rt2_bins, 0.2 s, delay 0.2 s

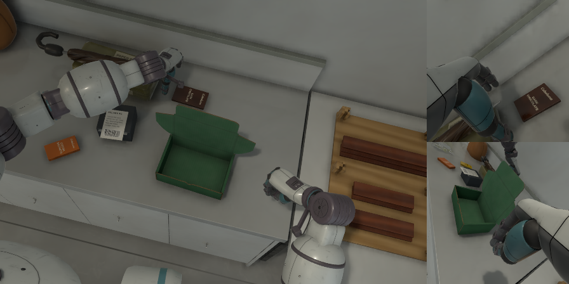R 427 -490 202, 11 7 -99, 78 61 13, 0, tips 20 53 151, 31 63 154, 7 61 153. L 831 -131 160, 7 0 -100, -97 24 -7, 97, tips 21 1 153, 30 -117 155, 6 -117 154. Base. Camera 31 -229 1342, 43 -5 -90, 7 -99 9

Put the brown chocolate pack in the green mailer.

0 128 128 128 128 128 128 254 128 124 129 128 131 129 128 129 129 133 111 120 130 131 130 48 128 128 128 128 128 128 128 128 128 128 128 128
